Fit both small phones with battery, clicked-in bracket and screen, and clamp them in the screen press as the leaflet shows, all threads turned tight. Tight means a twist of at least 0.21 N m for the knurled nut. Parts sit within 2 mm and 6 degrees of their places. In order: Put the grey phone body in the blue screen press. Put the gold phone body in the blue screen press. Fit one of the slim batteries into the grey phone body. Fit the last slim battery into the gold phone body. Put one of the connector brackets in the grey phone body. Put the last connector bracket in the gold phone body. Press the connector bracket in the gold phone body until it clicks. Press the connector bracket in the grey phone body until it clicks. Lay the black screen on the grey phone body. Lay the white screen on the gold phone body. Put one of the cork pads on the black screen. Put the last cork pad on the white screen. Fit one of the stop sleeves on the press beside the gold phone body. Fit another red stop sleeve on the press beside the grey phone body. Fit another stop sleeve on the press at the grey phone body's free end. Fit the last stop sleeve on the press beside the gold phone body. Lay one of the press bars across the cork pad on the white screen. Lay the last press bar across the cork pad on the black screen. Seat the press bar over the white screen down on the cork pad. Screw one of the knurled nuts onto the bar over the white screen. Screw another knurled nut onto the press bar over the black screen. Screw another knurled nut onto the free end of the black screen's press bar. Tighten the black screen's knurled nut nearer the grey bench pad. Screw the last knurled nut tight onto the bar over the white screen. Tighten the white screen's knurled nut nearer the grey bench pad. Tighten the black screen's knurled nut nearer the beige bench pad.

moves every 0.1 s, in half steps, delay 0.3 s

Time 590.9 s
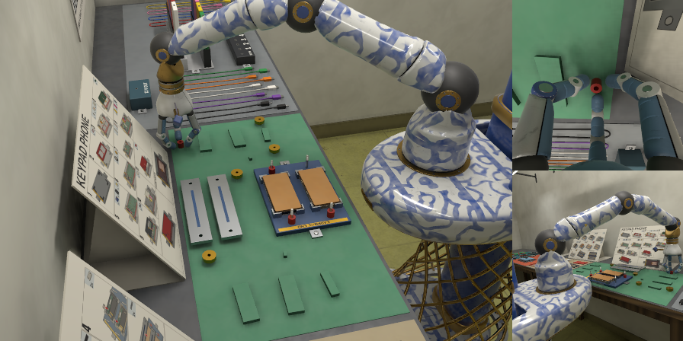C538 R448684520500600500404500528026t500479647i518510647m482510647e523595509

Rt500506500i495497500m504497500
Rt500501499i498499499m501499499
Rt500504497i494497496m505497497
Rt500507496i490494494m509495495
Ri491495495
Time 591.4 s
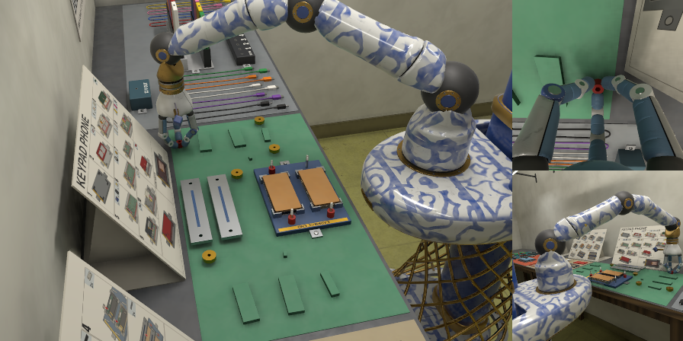C538 R448684520500600500404500528013t500487648i512507648m486508647e523595509

hold
Rm508496496
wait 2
R500496500
R502492499
R503478498
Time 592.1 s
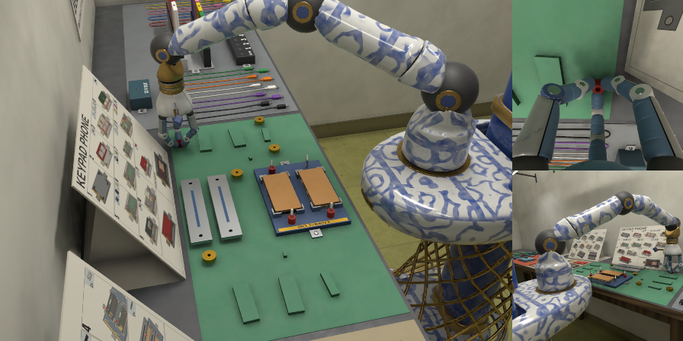C538 R448684520500600500404500528011t500488647i511507647m487507646e523595509

R506464498
R520450494
R540444488
R563450480
R582464472i492494496
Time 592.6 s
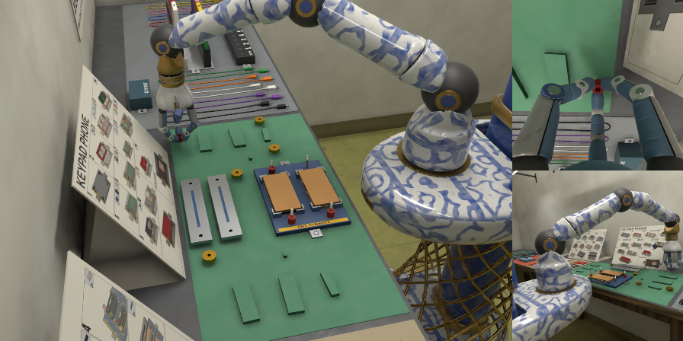C538 R450676519500600500404500528011t500488647i511507647m487507646e526589508

R595478469
R598490467
R598496467
R598498467
R598498467
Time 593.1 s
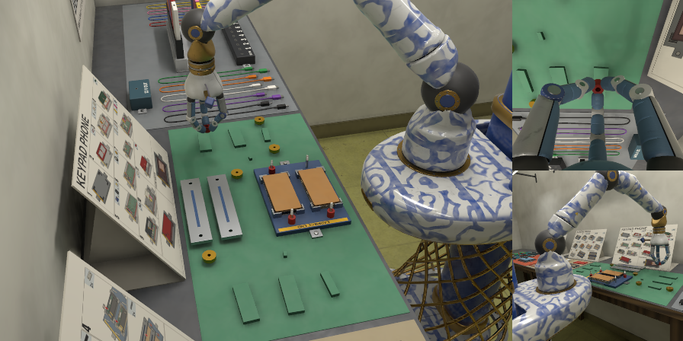C538 R472668512499600500404499528011t500487647i512507647m487507646e543567504

R600500466
R598500467
R598498467499500498500
R596498468
R593500470
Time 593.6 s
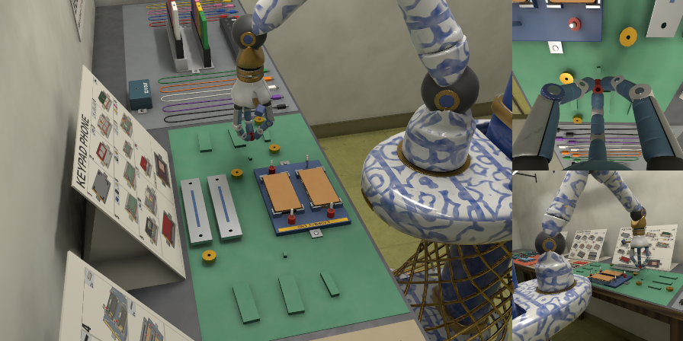C538 R499668503500600500404499528011t500487647i512507647m487507646e562554498

R582500472
R568502477
R547512484499500498500
R525518491
R509514496
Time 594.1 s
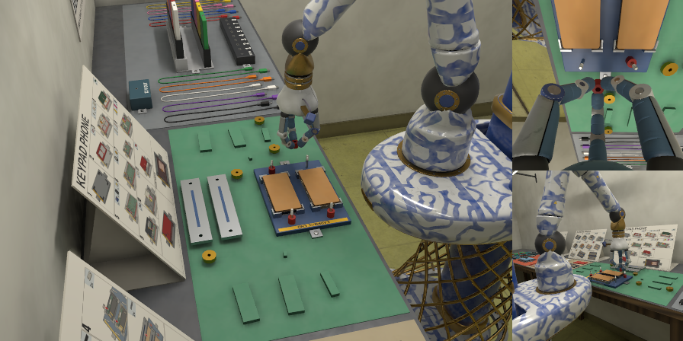C538 R521668495499600500404499528011t500487647i512507647m487507646e577548492

hold
hold
hold
R500500500
R503504501
R503512501
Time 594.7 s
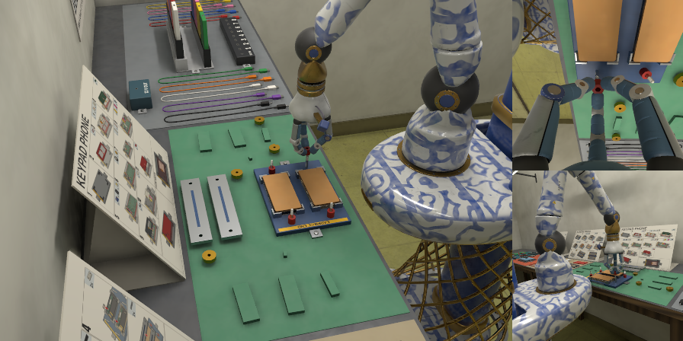C538 R526671494500600500404500528011t500487647i512507647m487507646e579547490

R502520499
R500526500
R500530500
R500530500
R502526499
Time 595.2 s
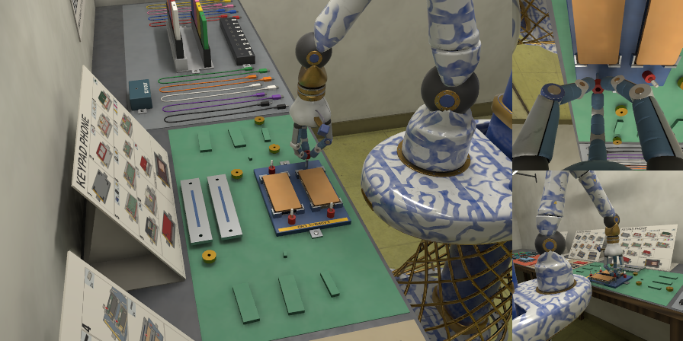C538 R527675494500600500404500528011t500487647i512507647m487507646e576548492

R502518499e484508513
R500512500
hold
hold
hold
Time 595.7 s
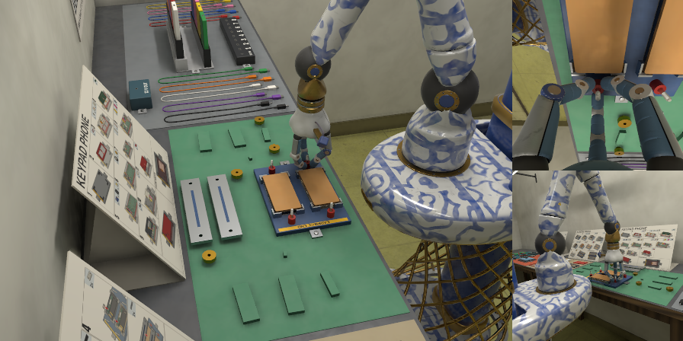C538 R527682494500600500404500528011t500488647i512507647m487507646e570550495

Rt500505498i494496496m505496497
Rt500502499i498499499m502499499
Rt500499500i501500500m500501500
Rt500499500i501501500m499501500
Rt500498500i502501500m498501500
Rt500498500i502501500m498501500
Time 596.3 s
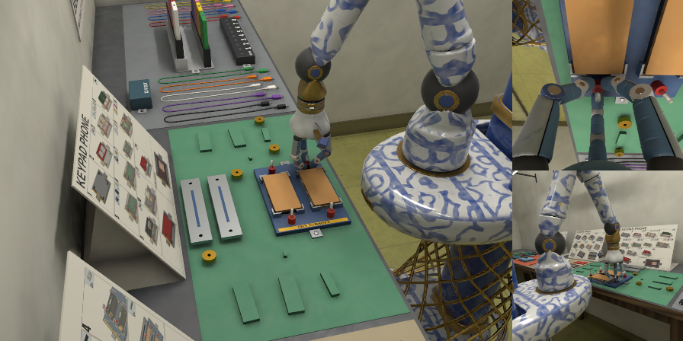C538 R527682494500600500404500528012t500487647i512507647m487508646e570550494

Rt500494500i506503500m495503500
Rt500494500i507504500m496502500
Ri507503500m498501500
Rt500497500i506502500
Ri506501501
R499498498t500498500
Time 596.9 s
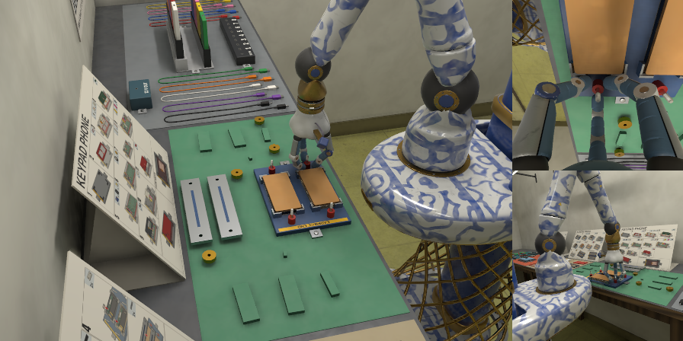C538 R527682494500600500404500528023t500481647i516510646m482511646e570550495

R499494498t500498500
R501488497t500498500
R502482499
Rt500502500i499498500m503498499
R500496500t500506498i492496497m508496497
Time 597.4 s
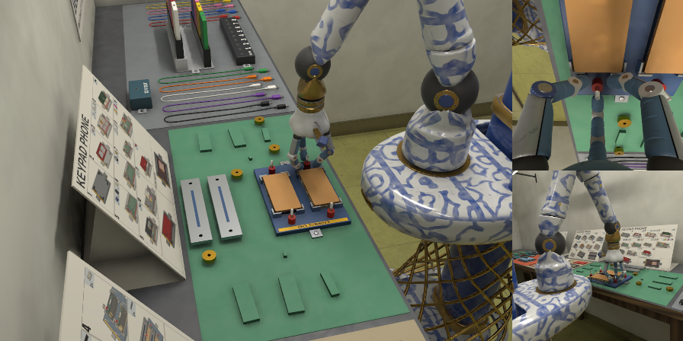C538 R527680494500600500404500528028t500478646i519512646m482511646e571550494

Rt500510496i487493494m512493494
Rt500499500i500501500m499501500
R498496501t500492502i506504503m491505503
R497480499t500486503i513508504m483510504
R495464496500498500500t500484502i514508502m483509502
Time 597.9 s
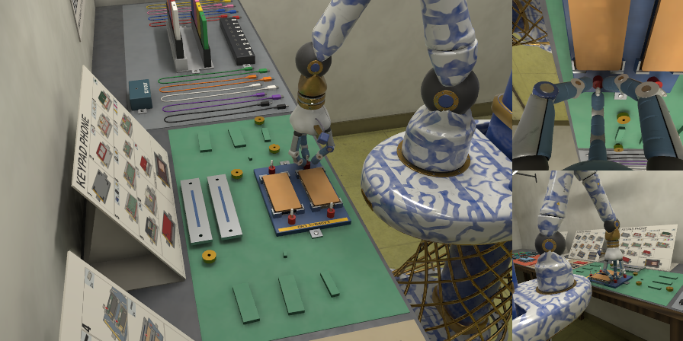C538 R527679494500600500404500528012t500485644i512507643m489506643e573549493

R475460483500492500500t500483500i516509500m484509500
R450466468500486500500t500487500m489506500
R430480455500480500500
R419494446500476500500m497502500
R415500443500474500500
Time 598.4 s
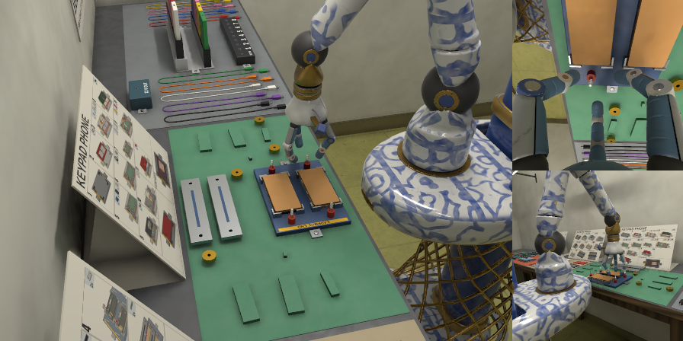C538 R521670490500600500403500522061t500461647i533519647m467519647e576548491

R414500442498474501500
R414500442498474501500
R414502442498474501500
R415504443499476503500
R419508446499476503500
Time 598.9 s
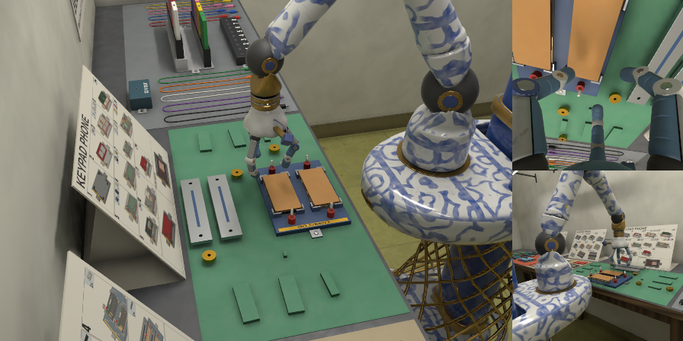C538 R498669474501600500400501498067t500459647i535520646m464521647e557555491

R433522456500480500500
R449534466501486502500
R471536481499490503500
R488532493
R497518499
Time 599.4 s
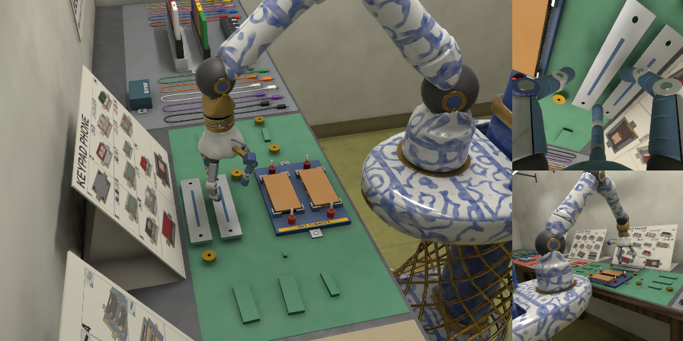C538 R478674461501600501402501478067t500459647i535521646m464521647e540567487

hold
hold
hold
R500500500
R502504499
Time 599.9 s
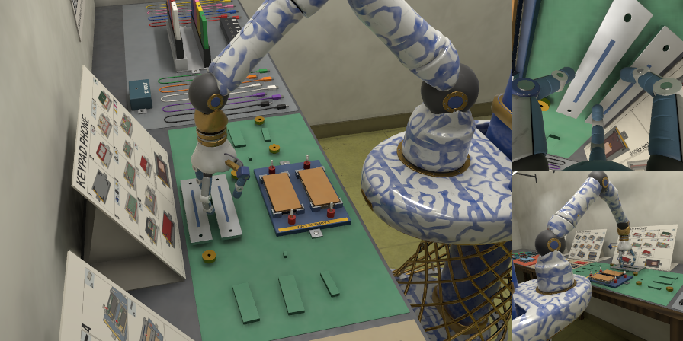C538 R476678460500600500403500476067t500459647i535521646m464521647e537570487

R502512499e494506506
R501518502
R501518502
R500516500
R500512500
R500508500
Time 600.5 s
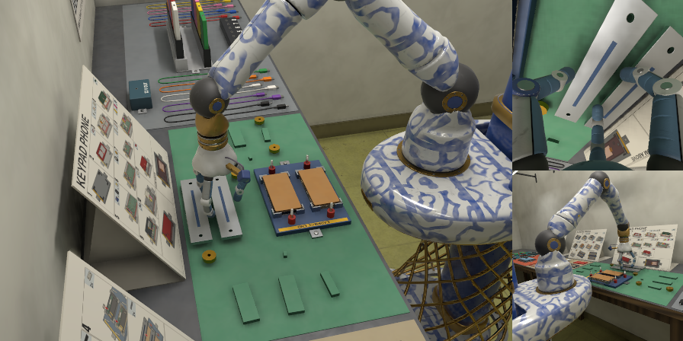C538 R476682460500600500403500476067t500459647i535521646m464521647e536571487

hold
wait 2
Rt500506500i495497500m505498500
Rt500512500i491495500m510495500
Rt500509500i490494500m511494500
Rt500499499i490494500m500499500
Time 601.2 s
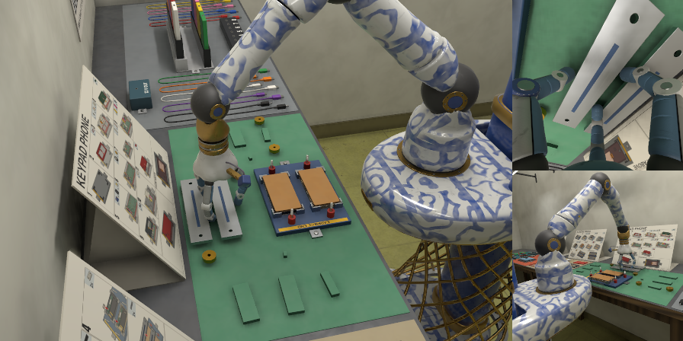C538 R476684460500600500403500477066t500459647i535520646m464520647e535572487

Rt500501499m501498500
Rt500509498i498496498m504495498
R501500502t500513498i495495497m510493497
Rt500514497i493494496m511493496
Rt500512497i492493497m509493497
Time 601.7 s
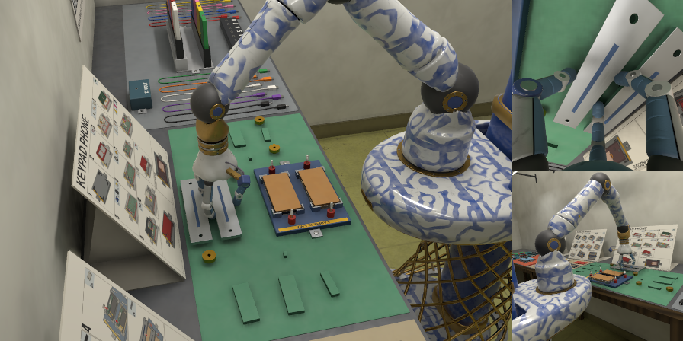C538 R476684460500600500403500477054t500460647i525517647m470518647e535572487

Ri494492497m505492498
Rm503492498
hold
Ri496493498m506493498
R500498500
R500494500
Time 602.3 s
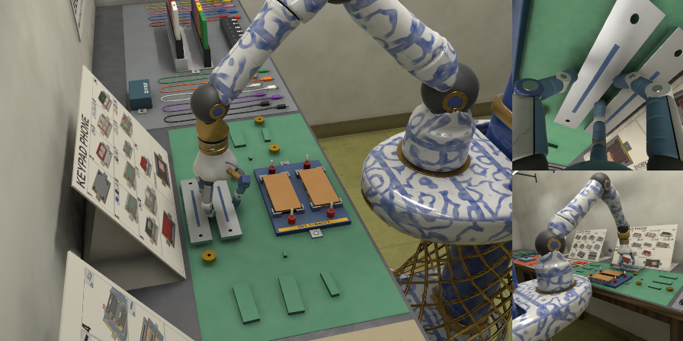C538 R476684460500600500403500476049t500463647i524518646m476518646e535572487

R500484500
R504468502
R518454505
R540446510
R565450515
R587464520
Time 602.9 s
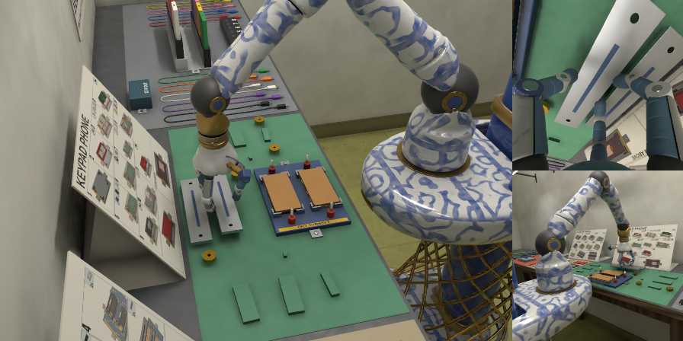C538 R478677460500600500403500476048t500463647i524518646m477518646e539568488

R600480525
R606492526
R606498526m504492498
R605498525
R598498522
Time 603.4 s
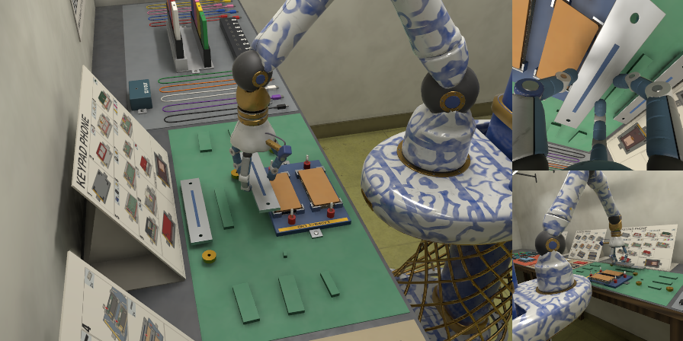C538 R502670466499600500403499476048t500463647i524518646m477518646e559554489

R585500521
R564506518
R541514511
R520514506
R508506502499500498500
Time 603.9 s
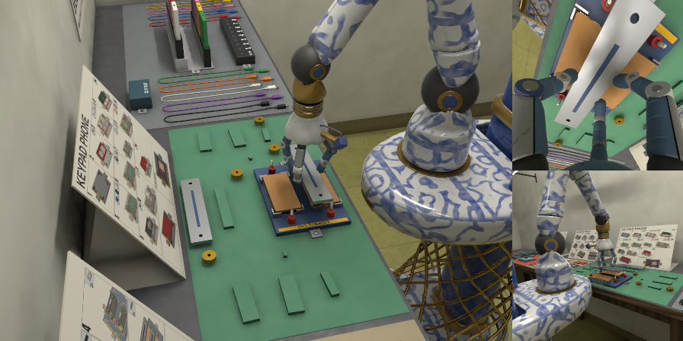C538 R526670472499600500403499476048t500463647i524518646m477518646e578547487

R502500499
hold
hold
R502500499500502500500
R503504498
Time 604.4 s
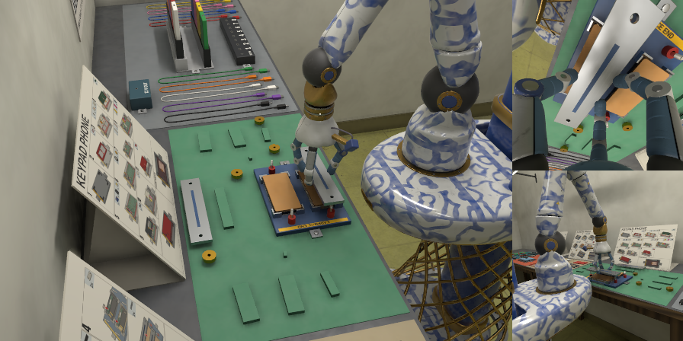C538 R529672472500600500403500476048t500463647i524518646m477518646e578547487

R503510498
R502516499
R500520500
R500520500
R500516500
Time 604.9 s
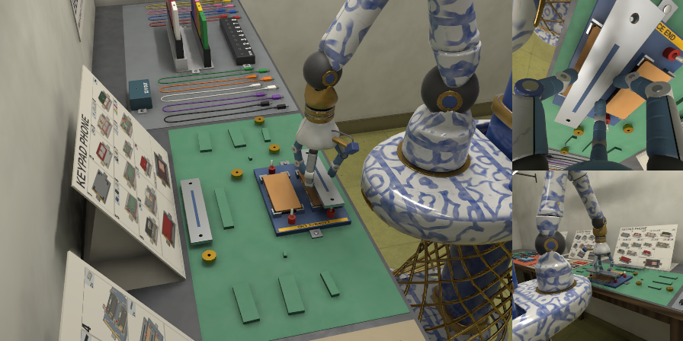C538 R529675472500600500403500477048t500463647i524518646m477518646e576548487

R500510500m503491498
R500506500m504493497
hold
hold
hold
